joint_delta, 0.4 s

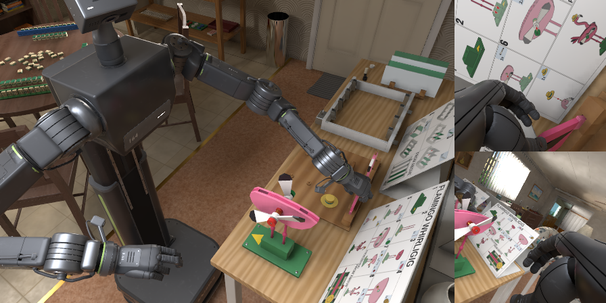R joints -46 69 42 132 94 -34 -6, 413 -280 309, 26 41 -88, 82 38 42, 36, tips 13 15 105, 20 64 106, 5 64 105, -8 34 55, -18 32 50. L joints 60 25 -69 55 21 -59 32, 691 274 112, 1 45 -89, -100 3 0, 21, tips 12 -22 104, 20 -56 106, 5 -56 105, -8 -34 56, -18 -33 50. Torso joints 827. Base. Camera 733 -494 981, -41 59 -70, 84 53 -4

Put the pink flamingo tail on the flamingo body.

R500500500500500500500501t500500500r500500500l500500500 L484483499435485562503499t500500500i500501500m500500500r500500500l500500500 B500500500
